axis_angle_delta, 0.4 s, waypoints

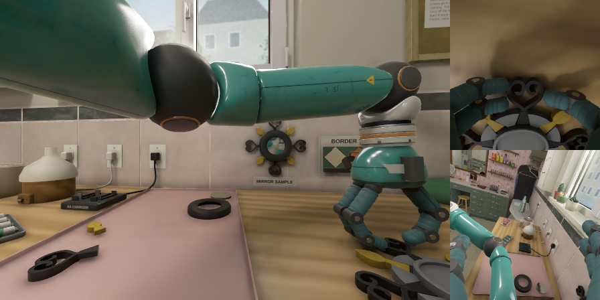R 427 -204 1333, 5 100 -7, 95 -2 32, 126, tips 0 -75 146, 12 74 147, -12 74 147. L 448 -210 862, -1 -4 -100, 4 -100 4, 35, tips 0 28 130, 12 -24 131, -12 -25 131. Base. Head 6 0. Camera 188 10 1002, 99 11 0, 11 -99 0

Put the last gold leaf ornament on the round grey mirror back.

left position: 0.0 0.8 2.1; rotation: -0.34 -0.30 -0.89 2.0; gripper: 4.5; thumb: 0.0 0.4 0.0; index: 0.0 -0.6 0.0; middle: 0.0 -0.6 0.0
base: 0.0 0.0 0.0
